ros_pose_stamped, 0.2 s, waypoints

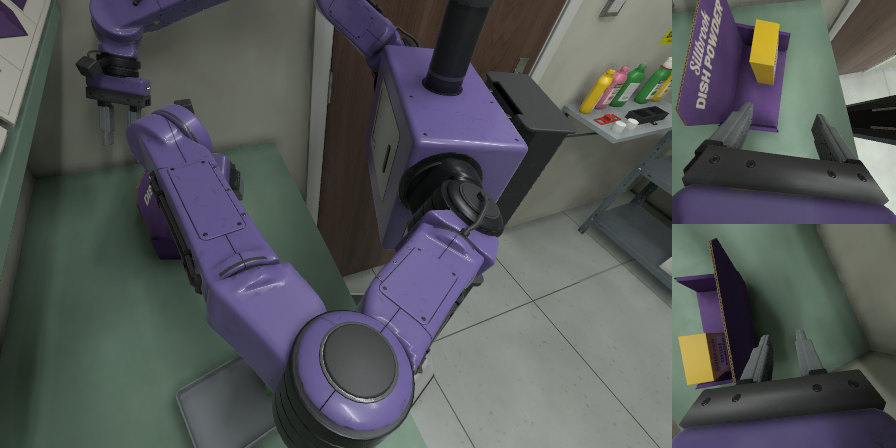R 637 -42 178, 13 42 -90, 98 5 17, 34. L 438 87 175, 0 -54 -84, -100 0 0, 83. Base. Camera 278 560 616, -10 -67 -74, -99 4 10
right_pose: {position: {x: 0.6373, y: -0.0415, z: 0.1780}, orientation: {x: -0.658, y: -0.719, z: -0.204, w: 0.097}}
right_gripper: {position: 0.0338}
left_pose: {position: {x: 0.4378, y: 0.0873, z: 0.1754}, orientation: {x: 0.678, y: -0.680, z: 0.198, w: 0.197}}
left_gripper: {position: 0.0834}
base: {forward: 0.0000, left: 0.0000, turn_left: 0.000}

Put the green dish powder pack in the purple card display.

right_pose: {position: {x: 0.6377, y: -0.0412, z: 0.1779}, orientation: {x: -0.658, y: -0.719, z: -0.204, w: 0.097}}
left_pose: {position: {x: 0.4120, y: 0.1452, z: 0.1752}, orientation: {x: 0.670, y: -0.686, z: 0.198, w: 0.205}}
base: {forward: -0.0001, left: 0.0000, turn_left: 0.000}
